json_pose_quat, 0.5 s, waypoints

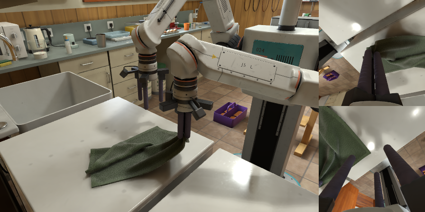R 590 -279 118, 1 0 -100, 6 -100 0, 81. L 660 -54 105, 0 0 -100, 97 -26 0, 9. Camera 1100 282 488, -63 -63 -46, -70 72 -2
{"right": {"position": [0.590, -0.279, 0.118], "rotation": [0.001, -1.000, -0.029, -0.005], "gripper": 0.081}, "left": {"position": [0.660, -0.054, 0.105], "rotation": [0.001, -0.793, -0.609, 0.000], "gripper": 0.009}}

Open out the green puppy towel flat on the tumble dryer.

{"right": {"position": [0.570, -0.283, 0.114], "rotation": [0.000, -0.999, -0.037, -0.001]}, "left": {"position": [0.660, -0.054, 0.104], "gripper": 0.004}}
